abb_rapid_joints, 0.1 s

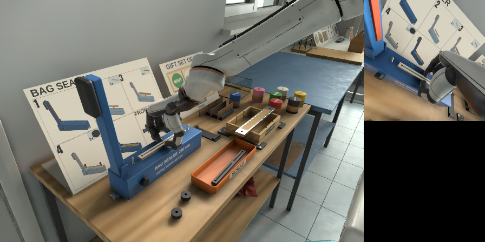R joints -23 25 102 -45 29 48, 684 226 765, -2 -1 -100, 100 -3 -1, 3, tips 25 48 155, 26 81 156, 9 64 89, -15 61 79, -31 60 72. Torso joints 346. Camera 230 710 1222, 55 -68 -49, -77 -63 2
MoveAbsJ [-23.3,24.6,101.8,-45.5,29.1,48.3], vmax, fine, tool0;
g_MoveTo 3.2;
Set_thumb [24.8,48.3,154.7];
Set_index [25.9,81.2,155.8];
Set_middle [9.2,64.3,89.0];
Set_ring [-14.6,61.0,79.4];
Set_little [-31.2,59.6,72.2];
Set_torso [345.8];

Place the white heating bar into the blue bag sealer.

MoveAbsJ [-23.3,24.6,101.9,-45.5,29.1,48.3], vmax, fine, tool0;
g_MoveTo 4.4;
Set_thumb [24.8,47.9,154.5];
Set_index [26.1,82.2,155.9];
Set_middle [9.2,64.3,88.9];
Set_ring [-15.0,61.6,79.0];
Set_little [-30.5,59.5,72.2];
